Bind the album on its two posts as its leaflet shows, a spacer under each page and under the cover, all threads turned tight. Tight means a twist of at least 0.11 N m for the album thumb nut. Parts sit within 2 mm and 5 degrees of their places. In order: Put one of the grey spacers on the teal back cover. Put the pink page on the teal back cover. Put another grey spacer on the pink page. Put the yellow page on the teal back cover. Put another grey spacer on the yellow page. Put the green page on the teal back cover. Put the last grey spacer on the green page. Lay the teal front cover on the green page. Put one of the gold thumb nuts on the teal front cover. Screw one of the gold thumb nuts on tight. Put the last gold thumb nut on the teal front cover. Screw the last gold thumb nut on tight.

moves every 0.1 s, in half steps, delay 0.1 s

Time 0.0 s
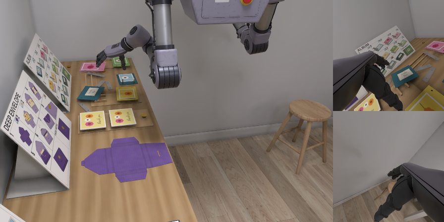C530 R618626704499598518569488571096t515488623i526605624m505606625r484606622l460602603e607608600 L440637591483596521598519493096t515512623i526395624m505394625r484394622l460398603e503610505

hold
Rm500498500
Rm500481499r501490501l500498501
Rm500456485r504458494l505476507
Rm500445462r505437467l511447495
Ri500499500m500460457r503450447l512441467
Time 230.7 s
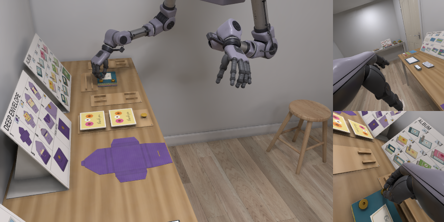C530 R416672636498600500449499414005t515537624i521557625m505557625r489540566l473538560e494606699 L556611497476587458467534588096t515512623i526395624m505394625r484394622l460398603e615610591

R497496502498380497500
R496496501498384497500
R497498500498382497500
R496498498500384497500
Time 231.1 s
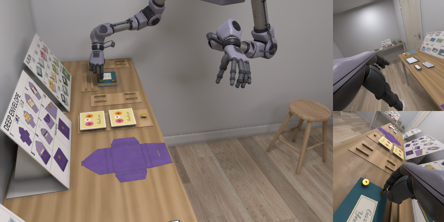C530 R416672637499600499528499404005t515537624i521557625m505557625r489540566l473538560e475603689 L556611497476587458467534588096t515512623i526395624m505394625r484394622l460398603e614610591

R496498498500384497500
R496502498502398499500
R499506498503416498500
R502512499503450498500
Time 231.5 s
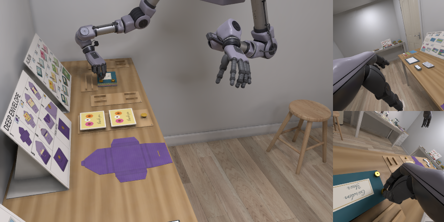C530 R415672637500600498586499450005t515537624i521557625m505557625r489540566l473538560e463600666 L556611497476587457467534588096t515512623i526395624m505394625r484394622l460398603e614610591

R504516499502486499500
R504514502502532499500
R504510502502570499500
R506510501500598500500
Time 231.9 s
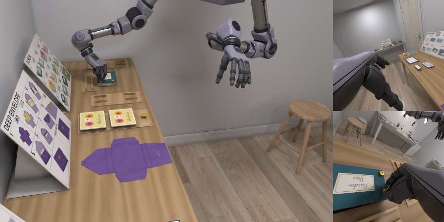C530 R415674636502600499586498448004t515537624i521557625m505557625r489540566l473538560e465601669 L556611497476587458467534588096t515512623i526395624m505394625r484394622l460398603e615610591

R506510501498612501500
R506510501498620501500
R506510501498622501500
R506510501498622501500m500501501
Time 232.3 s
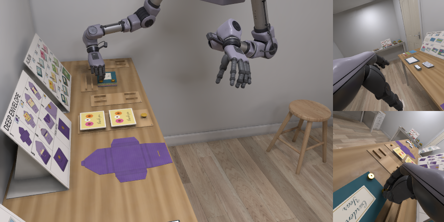C530 R416674636501600498524498403004t515537624i521556625m505556625r489540566l473538560e479604693 L556611497476587458467534588096t515512623i526395624m505394625r484394622l460398603e615610591

R506508501498620501500
R504508499498616501500i500502501
R506508498500616500500m500502501
R505508497500618500500
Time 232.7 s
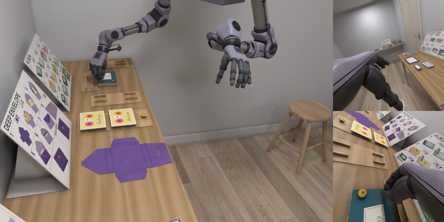C530 R416674636499600498445498417004t515537624i521556625m505556625r489540566l473538560e499609696 L556611497476587458467534588096t515512623i526395624m505394625r484394622l460398603e615610591

R505508497500616500500
R504508495501614502500i500503501
R502508496501620502500
R502508496500622500500i500504501
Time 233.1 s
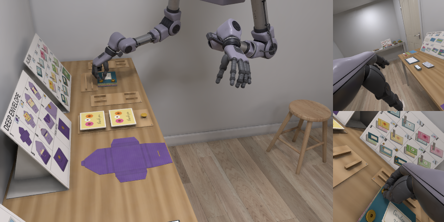C530 R416674635498600499402498482004t515537624i521556625m505556625r489540566l473538560e511615678 L556611497476587458467534588096t515512623i526395624m505394625r484394622l460398603e614610591

R500508497500622500500m500502501
R500508497502622499500
R500508497502620499500m500502502
R500508497499620498500i500499500
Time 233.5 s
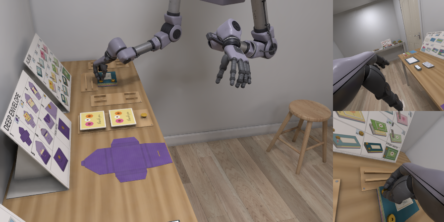C530 R415674635498600501422498562006t515537624i521559626m505557625r489540566l473538560e505616657 L556611497476587457467534588096t515512623i526395624m505394625r484394622l460398603e614610591

R500508500499622498500
R502508499499608498500
R502508499499588498500
R503510498499556498500
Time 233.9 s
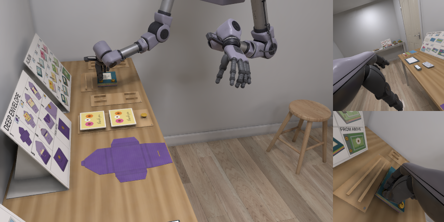C530 R415674635499600501490499599005t515537624i521558626m505557625r489540566l473538560e488610645 L556611497476587458467534588096t515512623i526395624m505394625r484394622l460398603e614610591

R503510498499524498500
R505510497499506498500
hold
hold
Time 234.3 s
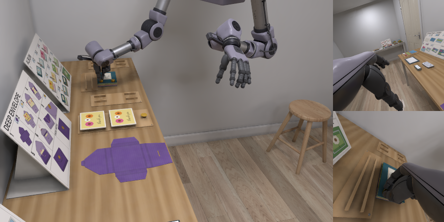C530 R414674636500600502507498600005t515537624i521558626m505557625r489540566l473538560e485609644 L556611497476587458467534588096t515512623i526395624m505394625r484394622l460398603e615610591

R502496496
R502486496500494500500
R503486498500466500500m500500501
R503492498500432500500m500499499
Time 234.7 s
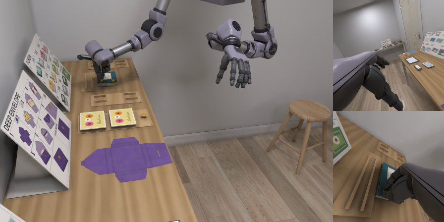C530 R415672635500600502503498600006t515537624i521558626m505559627r489540566l473538560e487610645 L556611497476587458467534588096t515512623i526395624m505394625r484394622l460398603e614610591

R507500500500404500500i500499500m500498499
R506502501501388502500m500499499
R504500502501380502500
R504500502501378502500
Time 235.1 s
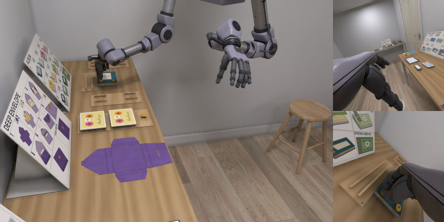C530 R415672635499600502439498579005t515537624i521557626m505557626r489540566l473538560e504616657 L556611497476587458467534588096t515512623i526395624m505394625r484394622l460398603e614610591

R503500500498380501500
R502500503498382501500
R502498503498380501500
R501498504498380501500
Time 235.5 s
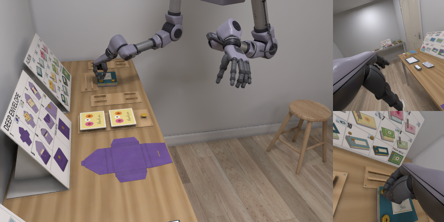C530 R416672635499600501400499507005t515537624i521557626m505557626r489540566l473538560e512615676 L556611497476587458467534588096t515512623i526395624m505394625r484394622l460398603e615610591

R499498506497378500500
R499498506497380500500
R498498504497384500500
R497498502497384500500
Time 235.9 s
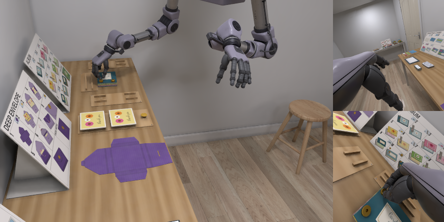C530 R416672636498600500429499430005t515537624i521557626m505557626r489540566l473538560e500609696 L556611497476587458467534588096t515512623i526395624m505394625r484394622l460398603e615610591

R497498502498384497500
R497496502498382497500
R496496501498380497500
R496496501498380497500
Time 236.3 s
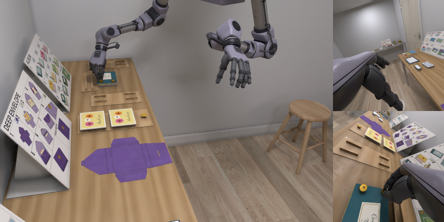C530 R416672637499600499504499400005t515537624i521557626m505557626r489540566l473538560e480603695 L556611497476587458467534588096t515512623i526395624m505394625r484394622l460398603e614610591

R496498498499380496500
R496498498502380496500
R498500497503392498500
R499506498503414498500
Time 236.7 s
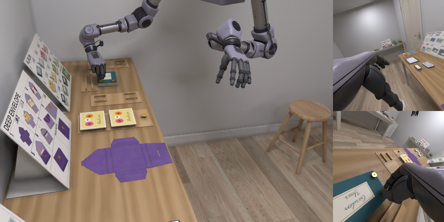C530 R415672637500600498576499435005t515537624i521557626m505557626r489540566l473538560e466601671 L556611497476587457467534588096t515512623i526395624m505394625r484394622l460398603e614610591

R500514500503446498500
R502516499502482499500
R504512502502528499500
R507512503502566499500
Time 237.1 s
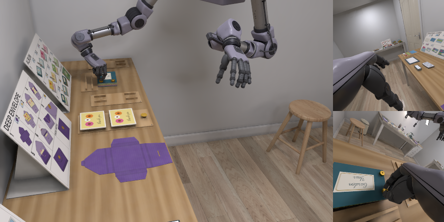C530 R415674636501600499592499460005t515537624i521557626m505557625r489540566l473538560e463600664 L556611497476587458467534588096t515512623i526395624m505394625r484394622l460398603e615610591

R507512503500596500500
R507512503500614500500i500501500
R507512503498620501500m500501500
R506510501498622501500
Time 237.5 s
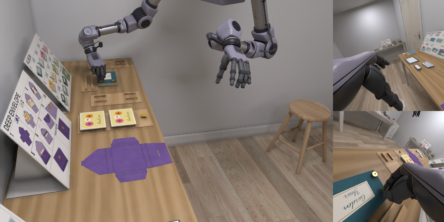C530 R416674636501600499547498412004t515537624i521556625m505556625r489540566l473538560e475603687 L556611497476587458467534588096t515512623i526395624m505394625r484394622l460398603e615610591

R506510501498624501500i500502500
R504510499497620500500
R504510499498618501500
R504508499500616500500t500499500i500504501m500502501
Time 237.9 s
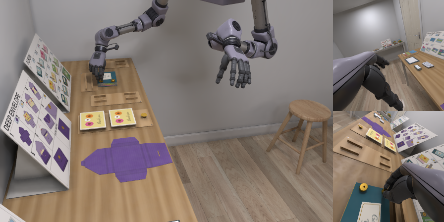C530 R416674636499600498464498407004t515537624i521556624m505556624r489540566l473538560e494607698 L556611497476587458467534588096t515512623i526395624m505394625r484394622l460398603e615610591

R506508498500616500500t500504499i500501500m500500501l500500499
R505508497500618500500t501509497i500498499m500497499r500500497l500500497
R504508495500618500500t501513496i500495499m500495498
R502508496500618500500r500500497l500500498
